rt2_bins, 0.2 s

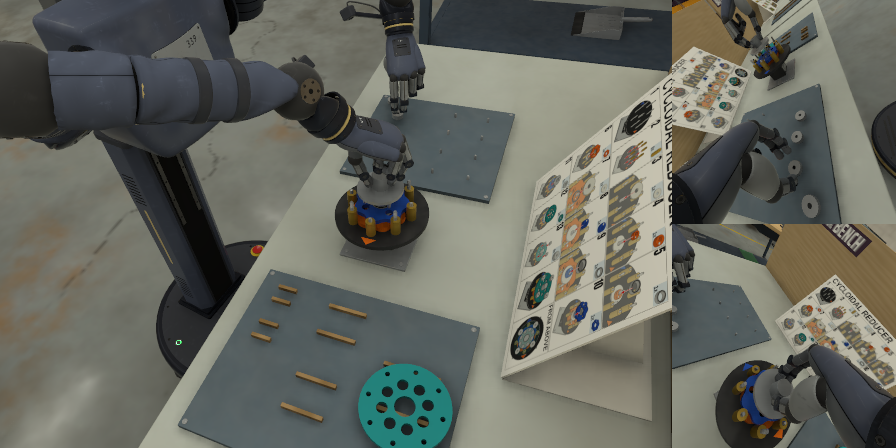R 523 -28 140, 0 3 -100, 76 65 2, 18, tips 15 30 124, 24 62 126, 7 63 125, -10 43 56, -22 42 51. L 391 294 43, 0 0 -100, -58 82 0, 30, tips 15 -25 124, 24 -69 125, 6 -69 125, -10 -40 66, -21 -39 60. Base. Camera 830 -571 707, -41 55 -73, 85 51 -9

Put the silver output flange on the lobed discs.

0 128 128 124 128 128 128 248 128 128 128 128 128 128 128 128 128 128 128 128 128 128 128 128 128 128 128 128 128 176 128 128 128 128 128 128 128 128 128 128 128 128 128 128 128 128 128 128
